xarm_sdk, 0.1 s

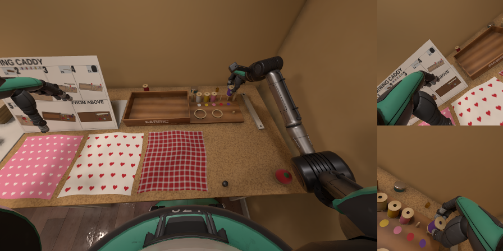R 620 -234 893, 8 11 -99, 100 0 8, 20, tips 16 27 124, 25 63 126, 6 63 125, -10 43 56, -22 42 51. L 380 371 1020, 0 1 -100, -100 0 0, 96, tips 15 12 123, 21 -106 124, 4 -106 125, -13 -107 122, -28 -104 102. Base. Camera 125 -3 1298, 57 -2 -82, -4 -100 0
right.set_servo_cartesian([620.0, -233.9, 893.3, 175.1, -6.5, 90.4])
right.set_gripper_position(180)
right.move_thumb(15.8, 27.4, 124.4)
right.move_index(24.6, 62.5, 125.7)
right.move_middle(5.9, 63.0, 125.1)
right.move_ring(-10.0, 42.9, 56.0)
right.move_little(-21.6, 41.7, 51.0)
left.set_servo_cartesian([379.7, 370.9, 1019.6, -180.0, 0.4, -89.9])
left.set_gripper_position(850)
left.move_thumb(15.0, 12.0, 123.1)
left.move_index(21.1, -105.7, 124.2)
left.move_middle(4.0, -106.2, 125.3)
left.move_ring(-12.5, -106.9, 121.5)
left.move_little(-28.1, -104.4, 102.2)
base.move(0.0, 0.0, 0.0)

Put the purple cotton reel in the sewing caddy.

right.set_servo_cartesian([620.1, -233.8, 887.9, 175.1, -6.5, 90.4])
right.set_gripper_position(47)
right.move_thumb(17.9, 42.6, 120.3)
right.move_index(22.7, 54.1, 123.0)
right.move_middle(5.8, 58.0, 123.1)
right.move_ring(-10.1, 43.2, 55.8)
right.move_little(-20.9, 41.6, 51.1)
left.set_servo_cartesian([379.8, 370.9, 1019.6, -180.0, 0.4, -89.8])
base.move(0.2, 0.0, 0.0)
